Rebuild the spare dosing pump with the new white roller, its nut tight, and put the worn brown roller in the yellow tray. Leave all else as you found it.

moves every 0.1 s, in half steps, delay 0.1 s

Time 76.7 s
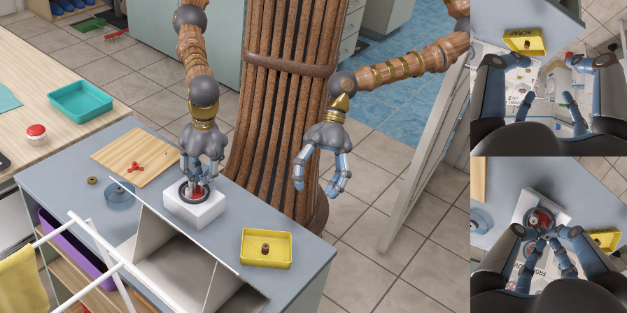C540 R489728501500600500556500417015t500480679i516500679m500515678r481500679e472660605 L566718483479576439577552538099t500559679i560500679m500440679r441500678e674635562

R497510503
R495514504
R497516503
R499512503
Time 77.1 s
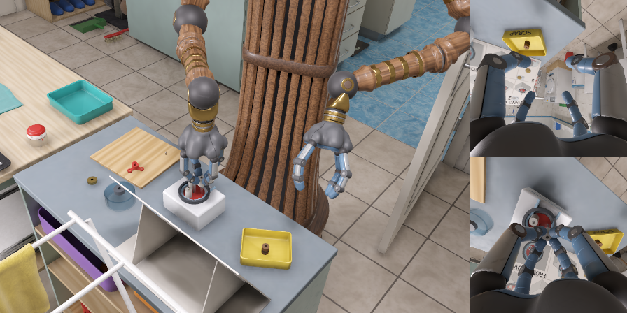C540 R489731502500600500556500417015t500480679i516500679m500515678r481499679e473660605 L566718483479576439577552538099t500559679i560500679m500440679r441500678e674635562

hold
hold
hold
R499510503
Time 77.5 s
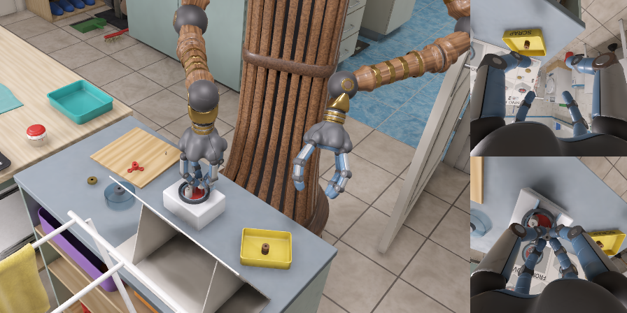C540 R489732502500600500556500417015t500480679i516500679m500515678r481499679e473660605 L566718483479576439577552538099t500559679i560500679m500440679r441500678e674635562

R499522503
R499526503
R497522503
R497518503
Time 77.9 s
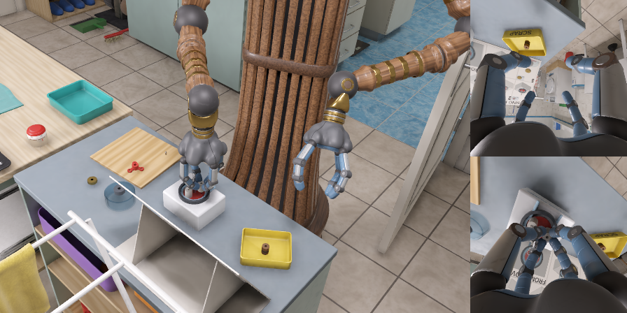C540 R489737502500600500556500417015t500480679i516500679m500515678r481499679e473660605 L566718483479576439577552538099t500559679i560500679m500440679r441500678e674635562

R499514503t500507497i492498496m499494497r510498495
R501506502t500502499i497499499m500498499r503499499
R503502501t500499500i501500500m500501500r499500500
R505500502t500499500r499500500
